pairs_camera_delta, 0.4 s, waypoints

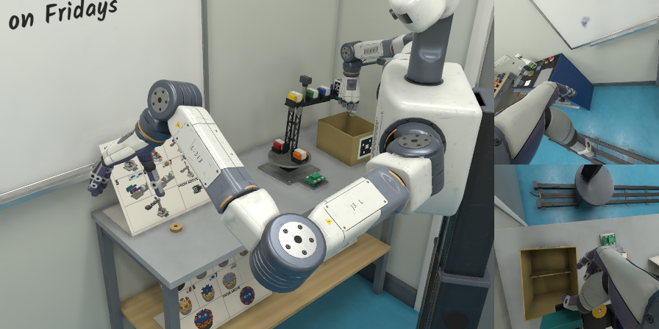R 392 -223 2095, 3 43 90, -6 90 -43, 37, tips 19 12 124, 15 84 125, 6 44 74, -10 40 66, -22 39 59. L -225 45 1064, -1 87 49, 98 10 -15, 96, tips 15 12 123, 21 -106 124, 4 -106 125, -13 -107 122, -28 -104 102. Base. Camera 1039, 1 -87 -48

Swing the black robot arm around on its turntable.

R: position x=+3 y=+3 z=-1 rotation rx=+0.0 ry=-0.1 rz=+0.0 grip=+6 thumb thumb_x=-3 thumb_y=-6 thumb_z=+0 index index_x=+0 index_y=+0 index_z=+0 middle middle_x=+0 middle_y=+0 middle_z=-1 ring ring_x=+0 ring_y=+0 ring_z=+0 little little_x=+1 little_y=+1 little_z=-1 | L: position x=+0 y=-1 z=+1 rotation rx=-0.1 ry=+0.0 rz=+0.0 | base forward=+0 left=+0 turn_left=+0.0
